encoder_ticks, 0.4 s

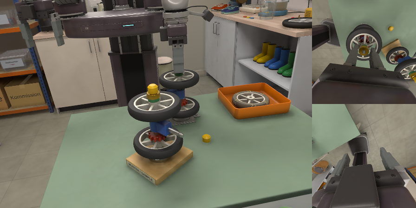R joints -6 0 31 116 0 34 7, 349 -156 261, 0 0 -100, 0 -100 0, 94. L joints 13 25 22 112 0 21 -97, 390 267 176, 0 0 -100, 100 10 0, 36. Torso joints 788. Camera 1057 308 394, -88 -16 -45, -13 99 -9
1974,2044,2397,3363,2047,2437,2123,94,2198,2329,2295,3322,2043,2291,941,36,788

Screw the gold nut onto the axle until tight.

1974,2044,2397,3363,2047,2437,2123,94,2201,2326,2301,3319,2053,2291,1493,36,788
